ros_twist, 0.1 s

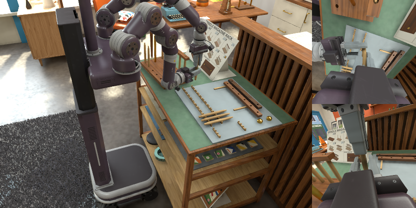R 512 -32 155, 94 33 -1, 33 -94 0, 28. L 512 -33 200, 0 0 -100, 99 12 0, 14. Base. Camera -145 -1156 908, 26 74 -62, 94 -34 -1

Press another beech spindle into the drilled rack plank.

right_twist: {linear: {x: 0.000, y: 0.000, z: 0.000}, angular: {x: 0.00, y: 0.00, z: 0.00}}
right_gripper: {position: 0.038}
left_twist: {linear: {x: 0.000, y: 0.000, z: 0.000}, angular: {x: 0.00, y: 0.00, z: 0.00}}
left_gripper: {position: 0.000}
cmd_vel: {linear: {x: 0.000, y: 0.000}, angular: {z: 0.00}}
